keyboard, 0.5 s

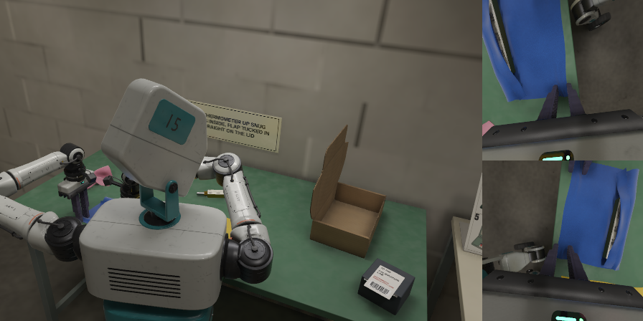R -354 885 1098, -19 98 8, 40 0 92, 23. L -534 887 1186, 0 100 0, -40 0 -92, 22. Camera 901, 2 47 88, 100 -5 0

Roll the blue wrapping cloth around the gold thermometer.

R> x7 L> x4
